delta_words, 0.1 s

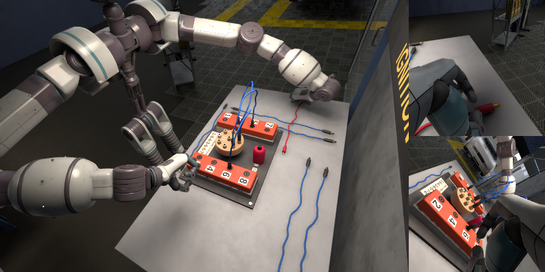R -121 616 404, 46 89 0, 45 -23 86, 6, tips 24 39 133, 26 77 135, 8 54 93. L 466 789 996, 25 88 41, 86 0 -52, 6, tips 24 -39 133, 26 -77 135, 8 -54 92. Base. Camera 807, -10 70 70, 99 14 0

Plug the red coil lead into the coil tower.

R right 0 close 1t500500500i500500500m500500500 L right 6 down 12 away 11 tipaway 0 close 1t500500500i500500500m500500500 B500500500
